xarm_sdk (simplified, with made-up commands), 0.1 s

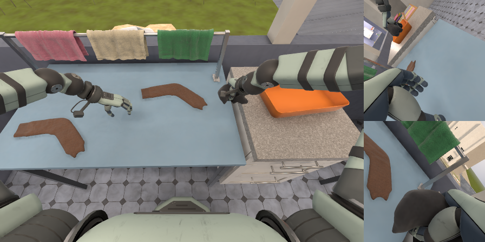R 570 -203 983, 4 1 -100, 100 0 4, 12, tips 12 23 104, 17 48 105, 3 46 105, -11 44 103. L 497 258 953, 0 0 -100, -23 97 0, 55, tips 12 -5 104, 18 -73 105, 3 -73 105, -10 -74 102. Base. Head 0 57. Camera 125 1 1477, 54 0 -84, 0 -100 0
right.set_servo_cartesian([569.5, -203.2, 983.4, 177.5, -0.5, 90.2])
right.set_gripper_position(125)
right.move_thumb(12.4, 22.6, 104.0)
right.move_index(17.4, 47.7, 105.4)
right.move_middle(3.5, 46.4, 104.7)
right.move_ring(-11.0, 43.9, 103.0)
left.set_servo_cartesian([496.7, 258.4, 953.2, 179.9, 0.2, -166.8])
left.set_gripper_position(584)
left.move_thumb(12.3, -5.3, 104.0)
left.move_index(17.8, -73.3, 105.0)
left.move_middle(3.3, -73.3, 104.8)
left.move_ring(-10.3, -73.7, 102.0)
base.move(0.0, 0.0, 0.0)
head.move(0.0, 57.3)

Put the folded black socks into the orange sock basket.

right.set_servo_cartesian([580.7, -246.7, 986.7, 177.4, -0.5, 90.1])
right.set_gripper_position(0)
right.move_thumb(14.3, 37.4, 99.9)
right.move_index(16.9, 38.4, 102.0)
right.move_middle(3.6, 42.8, 103.0)
right.move_ring(-10.5, 41.2, 101.9)
left.set_servo_cartesian([496.7, 258.5, 953.0, 179.9, 0.2, -166.8])
left.set_gripper_position(587)
left.move_thumb(12.3, -5.2, 104.0)
left.move_index(17.8, -73.5, 105.0)
left.move_middle(3.4, -73.5, 104.8)
left.move_ring(-10.2, -73.0, 102.0)
base.move(0.0, 0.1, 0.0)
